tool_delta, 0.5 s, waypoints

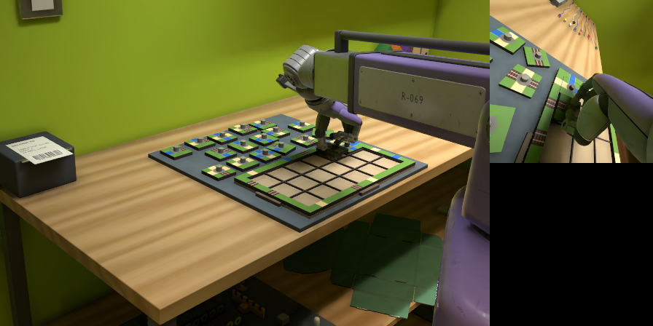R 213 490 1217, 0 100 0, 84 0 54, 0, tips 18 35 104, 19 58 104, 7 34 78, -8 29 71, -18 31 64. Camera 517, 2 40 92, 100 -4 0

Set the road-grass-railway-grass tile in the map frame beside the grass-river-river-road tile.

R500500510500500500500t500500501i500500501m500500501r500500499l500500501
